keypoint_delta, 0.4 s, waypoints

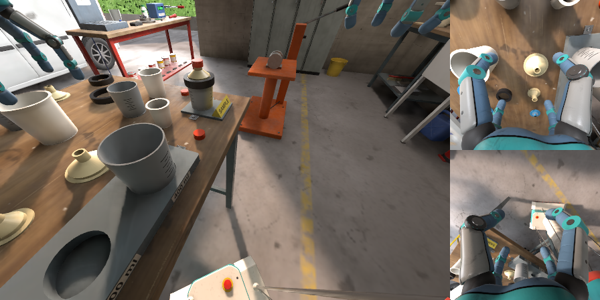R 260 30 312, -1 100 0, -36 0 -93, 86, tips 0 -50 123, 50 0 123, 0 50 123, -50 0 123. L -306 91 243, 0 100 0, 93 0 36, 111, tips 0 63 123, 62 0 123, 0 -62 123, -62 0 123. Base. Head -21 46. Camera 253, 0 72 69, 100 0 0

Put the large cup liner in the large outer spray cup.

R500500500502500505499500497t500500500i501500500m500501500r499500500 L410500540504500501496500499t500500501i500500500m500500500r500500500 B500500500
